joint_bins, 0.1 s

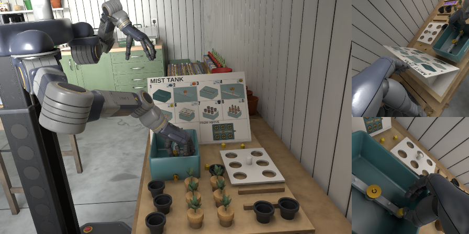R joints 54 84 -114 114 37 -57 76, 452 -166 82, -1 1 -100, 100 10 -1, 19, tips 15 31 123, 24 65 126, 7 65 125, -10 41 66, -22 39 60. L joints 87 94 -36 130 113 -93 29, 294 228 362, 0 0 -100, -92 40 0, 96, tips 15 12 123, 21 -106 124, 4 -106 125, -13 -107 122, -28 -104 102. Torso joints 563. Base. Camera 478 -1002 560, -3 93 -37, 100 1 -6

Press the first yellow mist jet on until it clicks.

128 128 128 128 128 128 128 58 128 128 128 128 128 128 128 128 128 128 128 128 128 128 128 128 128 128 128 128 128 128 255 128 128 128 128 128 128 128 128 128 128 128 128 128 128 128 128 128 128 128
